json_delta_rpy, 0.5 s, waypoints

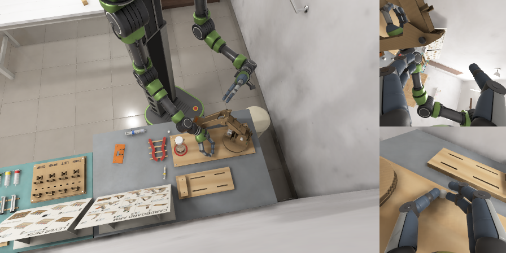R 553 -295 846, 80 -36 -48, -27 -93 25, 12, tips 0 -14 146, 12 19 147, -12 12 146. L 493 -68 1132, 0 -99 -14, 25 -14 96, 106, tips 0 62 146, 12 -61 147, -12 -61 147. Base. Camera 657 -621 2096, -22 29 -93, 81 58 -1

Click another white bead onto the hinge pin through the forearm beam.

{"right": {"position": {"x": -18.0, "y": -16.2, "z": -14.8}, "rotation": {"roll": -9.3, "pitch": -3.1, "yaw": 2.0}, "grip": 0.00, "thumb": {"thumb_x": 0.0, "thumb_y": 3.0, "thumb_z": -1.0}, "index": {"index_x": 0.0, "index_y": -0.3, "index_z": -0.1}, "middle": {"middle_x": 0.0, "middle_y": -4.7, "middle_z": -1.7}}, "left": {"rotation": {"roll": -0.1, "pitch": 0.0, "yaw": 0.0}, "thumb": {"thumb_x": 0.0, "thumb_y": 0.2, "thumb_z": 0.0}, "index": {"index_x": 0.0, "index_y": -0.2, "index_z": 0.0}, "middle": {"middle_x": 0.0, "middle_y": -0.3, "middle_z": 0.0}}, "base": {"forward": 0.1, "left": 0.1, "turn_left": 0.0}}
